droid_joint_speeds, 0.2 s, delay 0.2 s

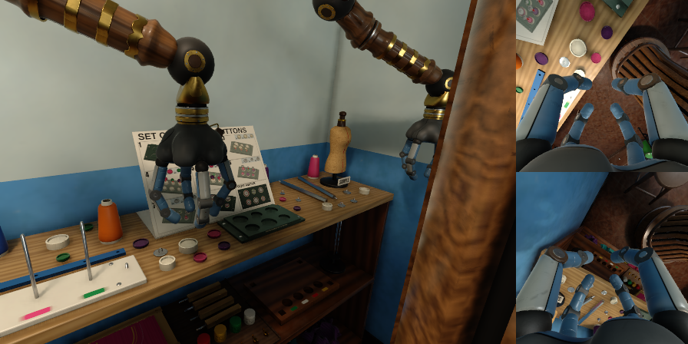R joints -3 79 123 109 -66 -64 155, 401 -597 152, 0 0 -100, 0 100 0, 52, tips 0 -36 179, 36 0 179, 0 36 179, -36 0 179. L joints 47 76 -132 128 -130 69 4, 402 153 150, 0 0 -100, -1 -100 0, 57, tips 0 39 179, 39 0 179, 0 -38 179, -38 0 179. Torso joints 616. Base. Camera -100 281 392, 84 -45 -29, -46 -89 4

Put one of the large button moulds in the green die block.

[0.00, 0.00, 0.00, 0.01, 0.00, 0.00, 0.00, 0.73, 0.000, 0.000, 0.000, 0.000, 0.000, 0.000, 0.000, 0.000, 0.000, 0.000, 0.000, 0.000, -0.21, 0.08, -0.04, -0.38, 0.14, -0.34, -0.74, 0.71, 0.000, 0.000, 0.000, 0.000, 0.000, 0.000, 0.000, 0.000, 0.000, 0.000, 0.000, 0.000, 0.000, 0.000, 0.000, 0.00]
